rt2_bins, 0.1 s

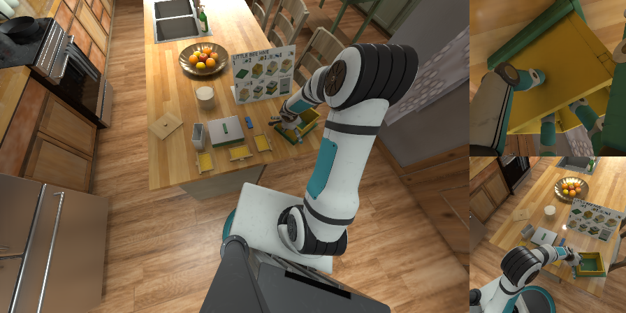R 616 50 113, 41 -24 -88, 74 -48 47, 23, tips 0 -19 146, 110 -36 132, 12 16 146, -11 16 147, -112 -36 130. Base. Camera 1 205 859, 40 12 -91, 29 -96 0

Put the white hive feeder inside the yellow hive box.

0 128 128 130 128 128 128 217 128 128 128 128 128 128 128 128 128 128 128 128 128 128 128 128 128 128
